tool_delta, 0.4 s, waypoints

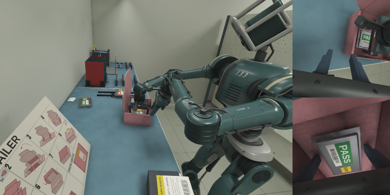R -3 514 869, 2 95 30, -100 1 4, 101. L 69 386 702, -36 90 25, 8 -24 97, 40. Base. Camera 532, 4 41 91, 100 -9 0

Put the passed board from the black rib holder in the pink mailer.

R492500474500501499501 L500500500 B500500500
